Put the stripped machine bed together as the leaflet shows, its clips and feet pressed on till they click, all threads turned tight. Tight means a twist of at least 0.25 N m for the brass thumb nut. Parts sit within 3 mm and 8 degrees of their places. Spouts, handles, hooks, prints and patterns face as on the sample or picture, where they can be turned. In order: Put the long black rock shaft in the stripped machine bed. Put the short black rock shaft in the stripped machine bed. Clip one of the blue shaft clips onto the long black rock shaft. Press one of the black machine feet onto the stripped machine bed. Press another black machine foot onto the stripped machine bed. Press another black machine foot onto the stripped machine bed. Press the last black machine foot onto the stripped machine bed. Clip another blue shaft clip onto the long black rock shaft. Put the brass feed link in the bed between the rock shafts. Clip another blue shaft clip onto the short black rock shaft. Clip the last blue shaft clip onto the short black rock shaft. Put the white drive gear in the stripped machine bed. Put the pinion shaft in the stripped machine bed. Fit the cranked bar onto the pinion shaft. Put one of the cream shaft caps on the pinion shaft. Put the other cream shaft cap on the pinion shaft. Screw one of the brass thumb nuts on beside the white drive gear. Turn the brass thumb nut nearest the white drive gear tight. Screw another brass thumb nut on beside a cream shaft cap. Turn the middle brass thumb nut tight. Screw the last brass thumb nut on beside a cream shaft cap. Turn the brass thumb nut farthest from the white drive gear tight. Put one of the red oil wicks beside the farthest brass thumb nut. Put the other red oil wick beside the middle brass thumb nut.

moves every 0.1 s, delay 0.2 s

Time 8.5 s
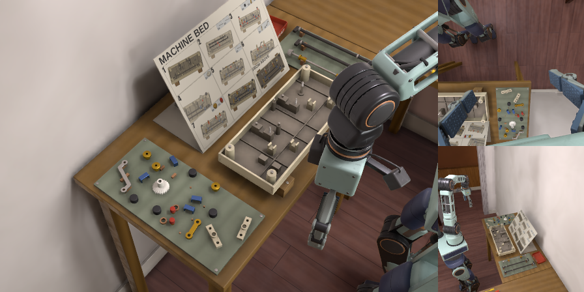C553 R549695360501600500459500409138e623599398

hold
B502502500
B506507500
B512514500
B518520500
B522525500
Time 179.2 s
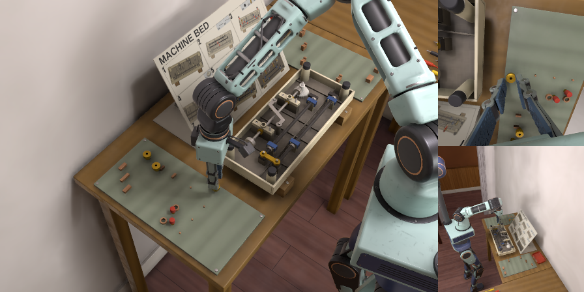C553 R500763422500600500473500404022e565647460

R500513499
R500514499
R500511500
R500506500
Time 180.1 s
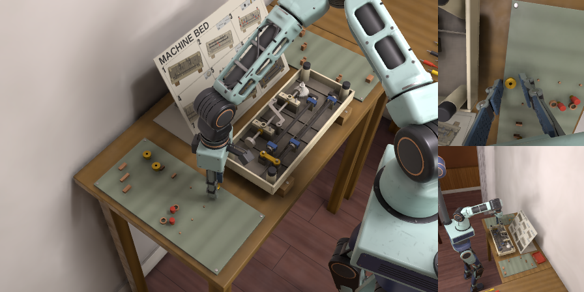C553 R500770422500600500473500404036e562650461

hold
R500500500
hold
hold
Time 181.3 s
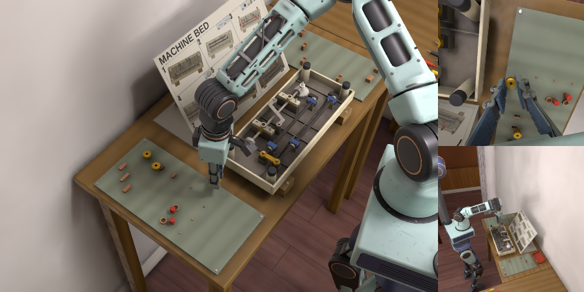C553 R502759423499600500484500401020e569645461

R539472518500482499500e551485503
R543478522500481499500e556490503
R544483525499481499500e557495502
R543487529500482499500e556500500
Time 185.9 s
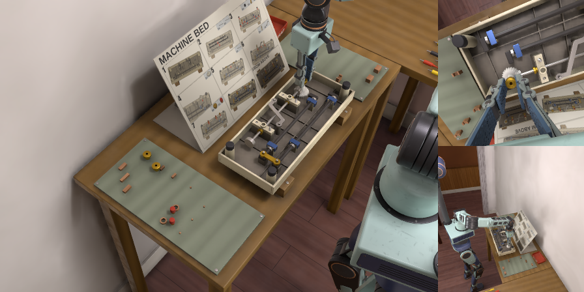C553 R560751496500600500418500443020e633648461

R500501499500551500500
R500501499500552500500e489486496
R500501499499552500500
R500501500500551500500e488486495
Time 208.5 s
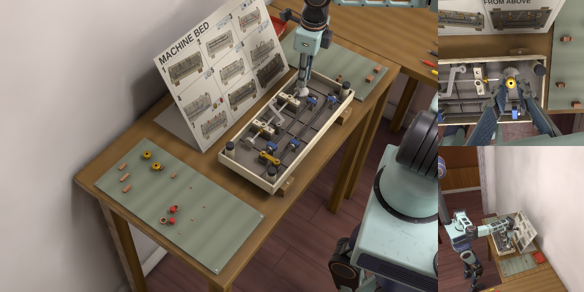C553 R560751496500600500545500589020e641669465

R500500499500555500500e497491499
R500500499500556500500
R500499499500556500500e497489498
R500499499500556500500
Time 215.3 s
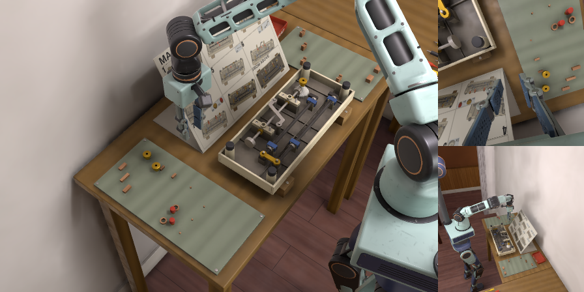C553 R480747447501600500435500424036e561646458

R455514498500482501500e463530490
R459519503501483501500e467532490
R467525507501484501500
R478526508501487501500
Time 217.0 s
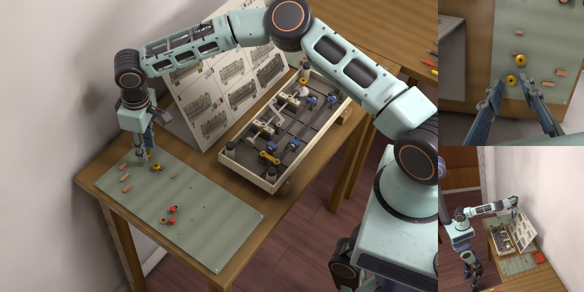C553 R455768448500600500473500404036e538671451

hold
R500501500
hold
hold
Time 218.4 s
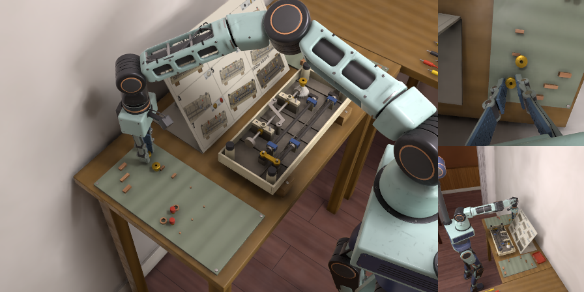C553 R455770448500600500473500404020e538672451

R504481498500496500500e507491504
R510472494500490500500
R521470493499485500500
R533473495499483500500
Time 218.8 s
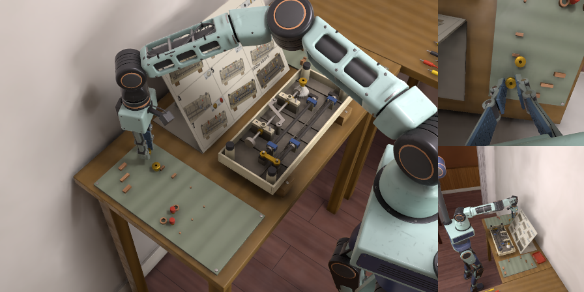C553 R457762446500600500480500402020e541667453

R542478500500482500500e538476518
R545482505500483499500e540481518
R547485509499482498500e542483516
R546487512499482498500e541485513
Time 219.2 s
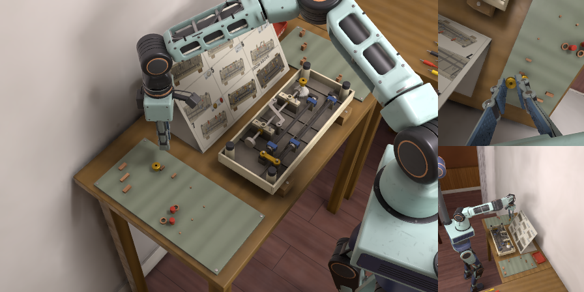C553 R474752446499600501506501400020e557656460

R546488514499482499500e544487512
R546488515499482499500e545489510
R545489516500482499500e545491508
R545490517500482499500e545493506
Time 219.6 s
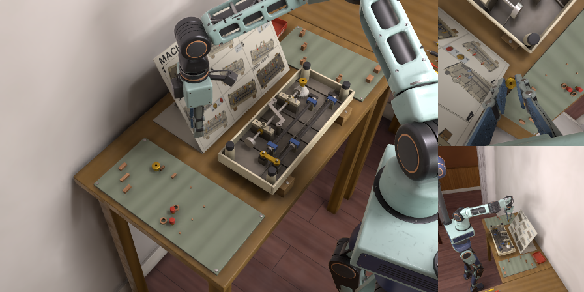C553 R494746452499600500533500406020e576649466

R545490519500482499500e546494503
R545491519500483499500e546496501
R545492519500483499500e546498499
R545493520500482499500e546500497
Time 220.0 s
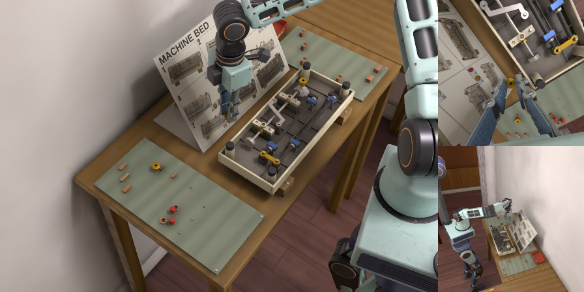C553 R513742460499600500557501418020e597646467

R544494520500482499500e544501495
R544495521500482499500e543503494
R544497521500482499500e543505492
R544499522500482499500e540508491
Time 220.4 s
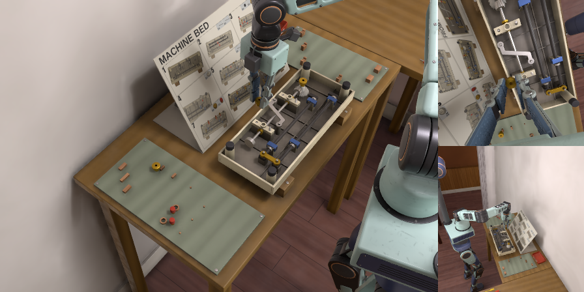C553 R533739469499600500577501437020e618647465

R542505520500483499500
R536512518500484500500
R526516513500487499500
R513515506500492499500
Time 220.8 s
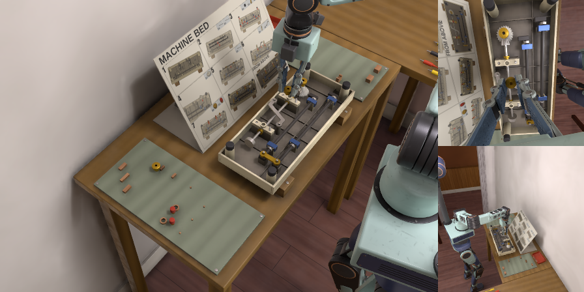C553 R549740477499600500590500456020e631650462

R503511502500496499500
R500508500
hold
hold
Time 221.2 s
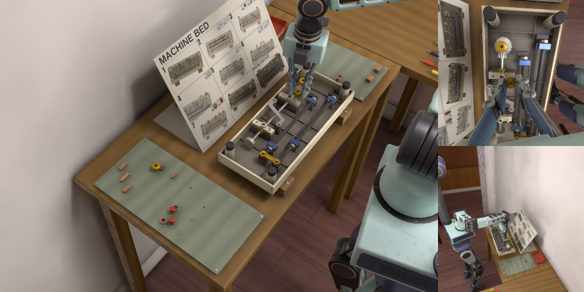C553 R554746480500600499594499466020e636654462

R500500500
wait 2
R500501500
R500503500
R500504500
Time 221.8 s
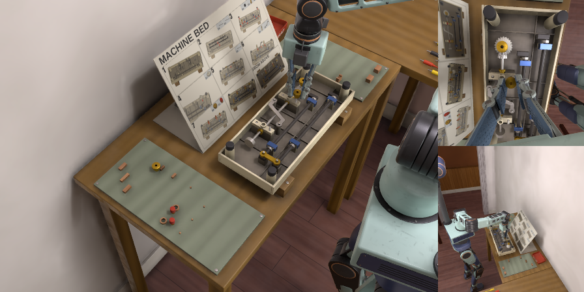C553 R554747480500600499594499466020e636654462

R501504500e501504501
R501504500e501504501
R500504500e501504501
R500505500
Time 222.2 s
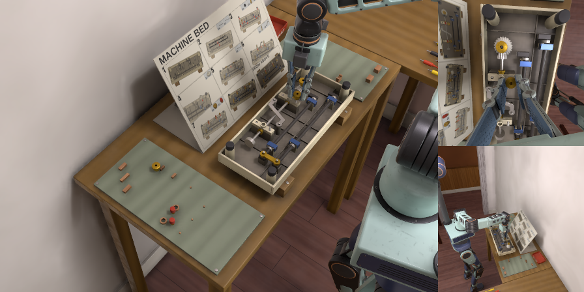C553 R554749480500600499594500466020e636655463

R500505500500504500500
R500503500500521500500
R501500500500540500500e496490498
R501500500500549499500
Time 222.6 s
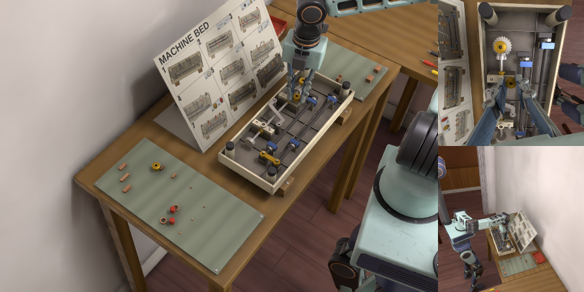C553 R554750480500600499592500460020e636656463

R501500500500551499500e494487497
R501500500500550499500
R501500500500551499500e492485496
R501500500500551499500
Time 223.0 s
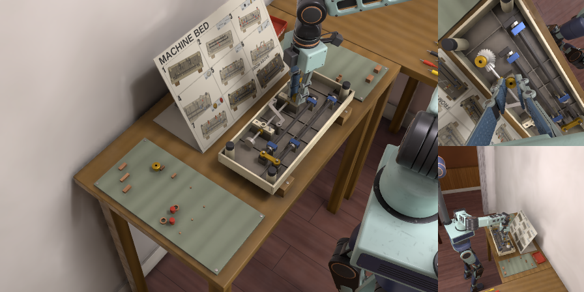C553 R554750480500600499542499409020e634651462

R501500500500551499500e491485496
R501500500500551499500
R501500500500550499500e490484495
R501500500500550499500
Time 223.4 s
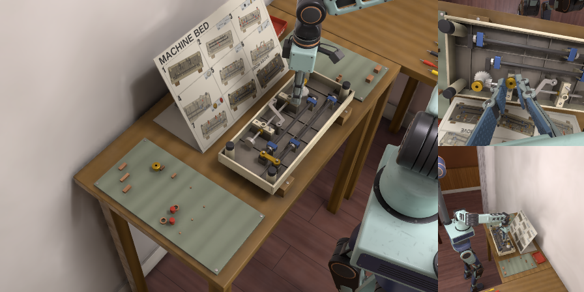C553 R554751480500600499458499409020e630643459

R501500500500551499500e489484494
R501500500500550499500
R501499500500551500500e487483492
R500499500500551499500
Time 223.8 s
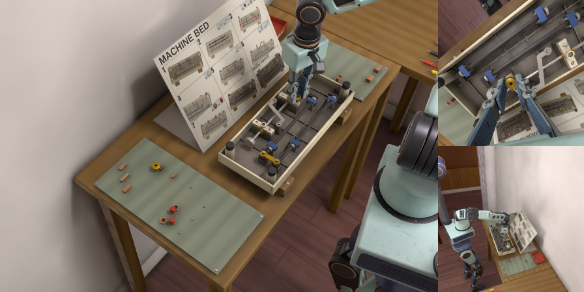C553 R554751480500600499407500463020e625636456

R500499500500551499500e485484493
R500499500500551500500
R500499500500550499500e484485491
R500499500500550499500
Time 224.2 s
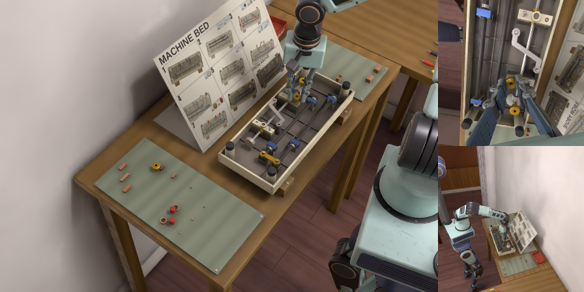C553 R554751480500600499408500540020e619629453

R500499500500550500500e483486491
R500499500500550499500
R500499500500550499500e482488492
R500499500500550499500
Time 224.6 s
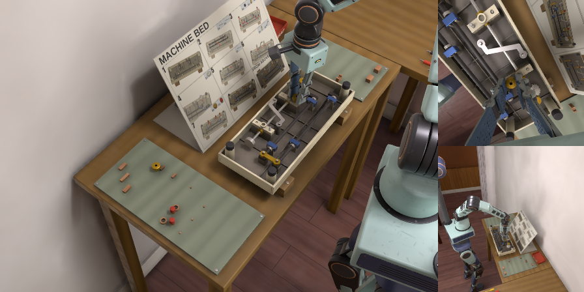C553 R554751480500600499453501588020e614624450

R500499500500547500500e473485486
R500499500500530500500
hold
hold
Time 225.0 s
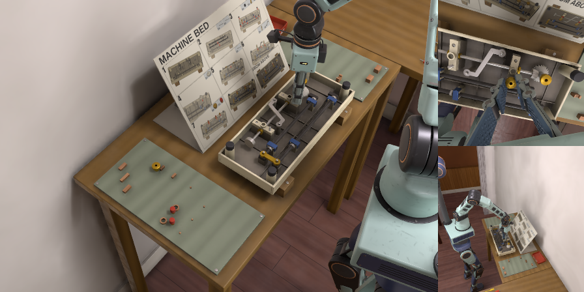C553 R554751480500600499521501598020e604618445

hold
R500499500500500500510
hold
hold
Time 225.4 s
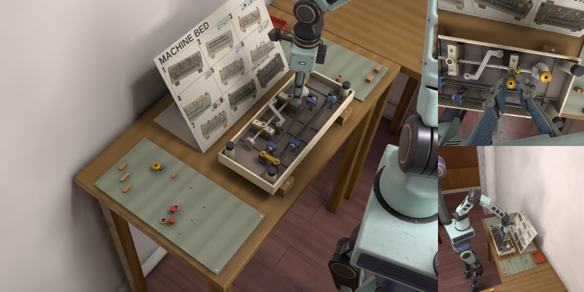C553 R554751480500600499525501597020e603617444

R500500500
R500500500500487499500
R500500500500465499500
R500500500500451500500e516509508
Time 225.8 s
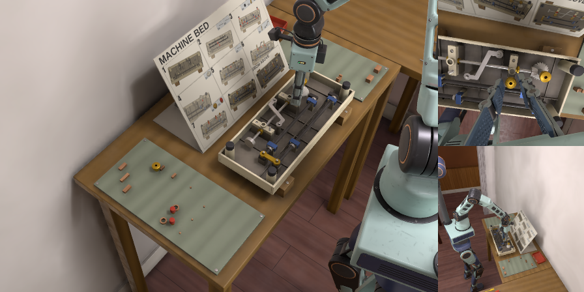C553 R554750480500600499517501599030e603617444

R500500500500445500500
R500500500499444500500e520512511
R500500500499446500500
R501501500500446500500e520514510
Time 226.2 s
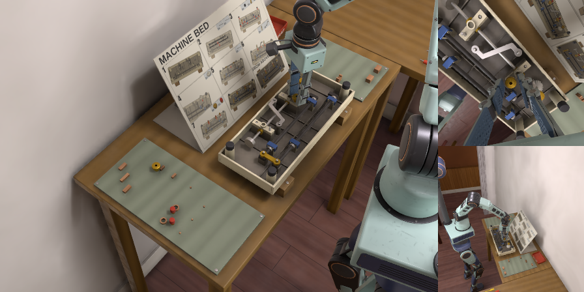C553 R554750480501600500450501587030e608620447

R500501500500445500500
R500500500499445500500e519517510
R500500500499445500500
R500500500500445500500e518518509
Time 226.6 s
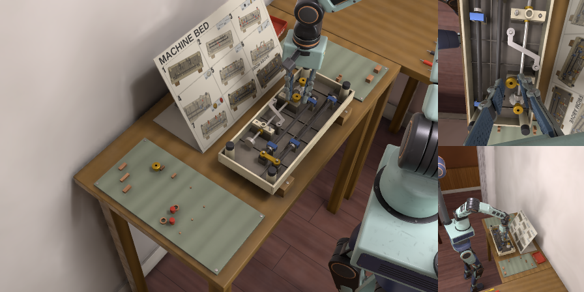C553 R554750480501600499401501512030e618628452

R500500500500445500500
R500500500500445500500e516518509
R500500500499445500500
R500501499499445500500e513519508
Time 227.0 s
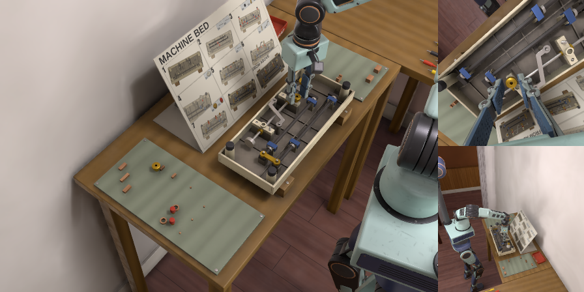C553 R554750480500600500418500443030e624634455

R500501500500446500500
R500500500500445500500e511518506
R500500500500445500500
R500500500500445500500e509517506
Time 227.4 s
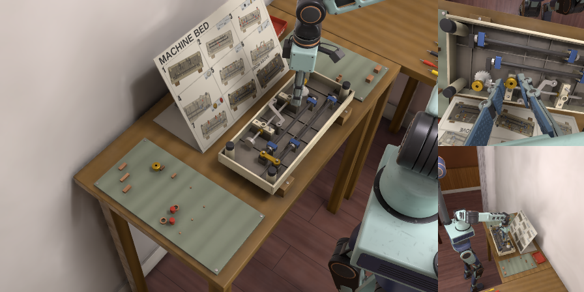C553 R554750480500600499488499401030e629642459

R500500500500445500500
R500500500500445500500e507517505
R500500500500444500500
R500500499500445500500e506516504
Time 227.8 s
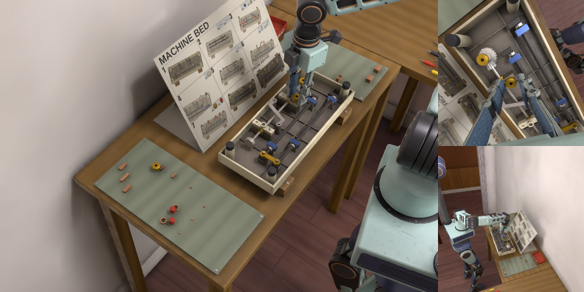C553 R554750480500600500573500432030e634651462

R500500500500445500500
R500501500500445500500e504515504
R500500500500445500500
R500500499499445500500e504513503
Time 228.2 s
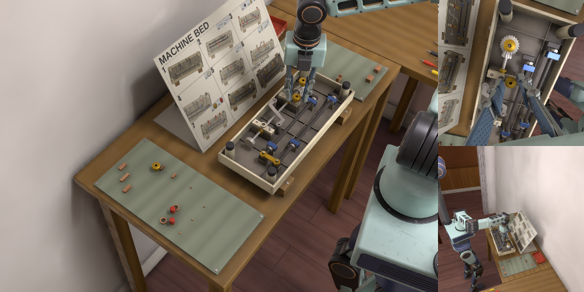C553 R554750480500600500600500509030e637657463

R500500500500446500500e503514503
R500500501500445500500
R500500500500444500500e504512502
R500500500500457500500
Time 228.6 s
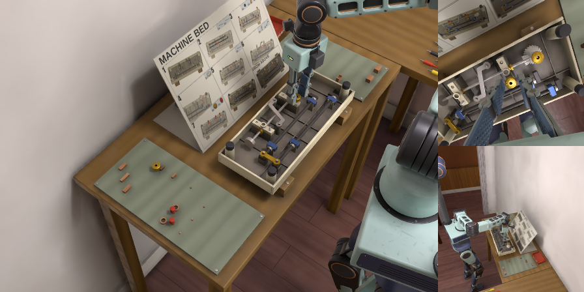C553 R554750480500600499569500573030e638662464

R500500500500480500500
hold
hold
hold
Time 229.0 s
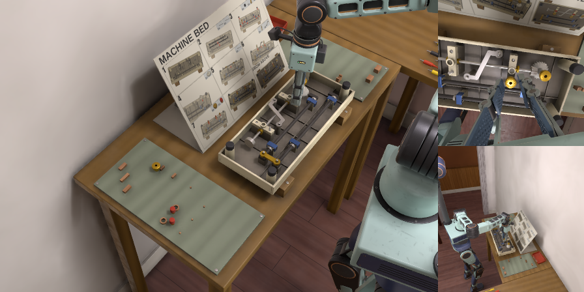C553 R554750480500600500525500597030e639665465

R500500500500500500470
hold
hold
hold
hold
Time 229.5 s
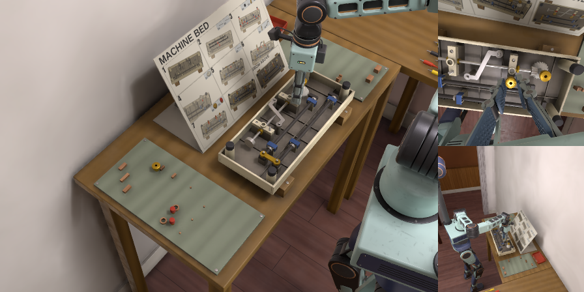C553 R554750480500600500526500597021e639665465

hold
hold
hold
R500500500500513500500
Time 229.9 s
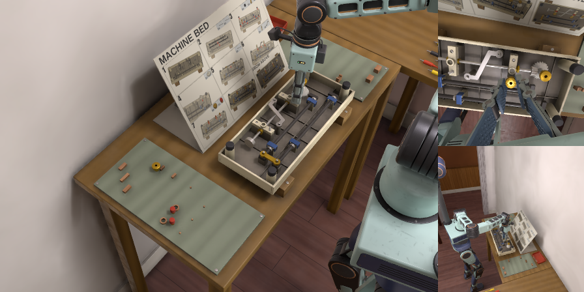C553 R554750480500600500526500597020e639665465

R500500500500535500500e499495499
R500500500500550500500
R500500500500554500500e497489498
R500500500500555500500
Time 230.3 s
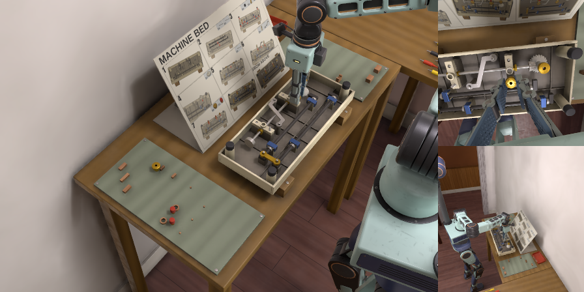C553 R554750480500600499565500576020e638662464

R500500500500555500500e496489498
R500500500500556499500
R501500500500554500500e496488497
R501500500500555500500
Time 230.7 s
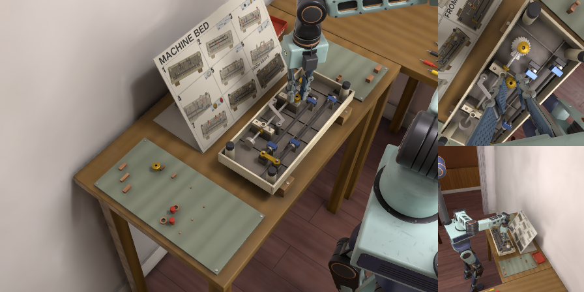C553 R554750480500600499600500503020e636657463

R501500500500555499500e493485497
R501500500500556499500
R501500500500556499500e493485496
R501500500500555499500
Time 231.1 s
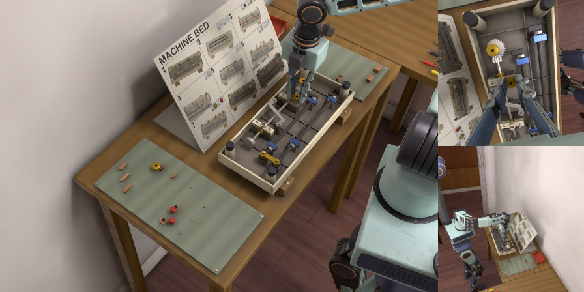C553 R554750480500600499569500427020e634650461

R501500500500554499500e491484495
R501499500500555499500
R501499500500555499500e490482494
R501499500500555499500
